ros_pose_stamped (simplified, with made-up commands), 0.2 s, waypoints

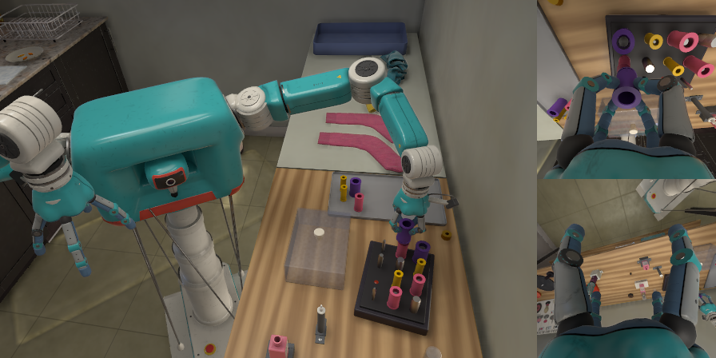R 468 -135 485, 0 0 -100, 0 100 0, 126, tips 0 -73 123, 72 0 123, 0 72 123, -72 0 123. L 426 550 173, -1 0 -100, 99 11 -1, 29, tips 0 22 121, 21 0 122, 0 -21 122, -21 0 122. Base. Camera 989 54 969, -73 19 -66, 31 95 -8
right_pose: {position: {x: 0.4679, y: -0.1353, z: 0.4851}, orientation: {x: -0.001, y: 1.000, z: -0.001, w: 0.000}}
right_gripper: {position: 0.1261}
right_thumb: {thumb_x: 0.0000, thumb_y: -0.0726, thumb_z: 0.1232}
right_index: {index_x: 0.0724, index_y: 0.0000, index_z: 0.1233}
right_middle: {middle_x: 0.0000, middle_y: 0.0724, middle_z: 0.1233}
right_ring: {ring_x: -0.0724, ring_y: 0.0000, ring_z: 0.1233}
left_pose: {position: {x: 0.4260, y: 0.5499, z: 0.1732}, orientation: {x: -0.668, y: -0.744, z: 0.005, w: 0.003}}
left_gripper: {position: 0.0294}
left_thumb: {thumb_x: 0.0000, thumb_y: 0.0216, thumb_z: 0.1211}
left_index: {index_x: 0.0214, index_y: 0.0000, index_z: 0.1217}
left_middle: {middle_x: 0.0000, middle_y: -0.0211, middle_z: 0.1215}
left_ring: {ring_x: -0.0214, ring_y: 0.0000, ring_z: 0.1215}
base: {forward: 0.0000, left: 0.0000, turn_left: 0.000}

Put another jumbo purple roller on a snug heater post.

right_pose: {position: {x: 0.4678, y: -0.1354, z: 0.4852}, orientation: {x: 0.000, y: 1.000, z: 0.000, w: 0.000}}
left_pose: {position: {x: 0.4770, y: 0.5306, z: 0.1753}, orientation: {x: -0.668, y: -0.744, z: 0.003, w: 0.003}}
left_gripper: {position: 0.0144}
left_thumb: {thumb_x: 0.0000, thumb_y: -0.0073, thumb_z: 0.1022}
left_index: {index_x: -0.0194, index_y: 0.0000, index_z: 0.0888}
left_middle: {middle_x: 0.0000, middle_y: 0.0189, middle_z: 0.0896}
left_ring: {ring_x: 0.0185, ring_y: 0.0000, ring_z: 0.0896}
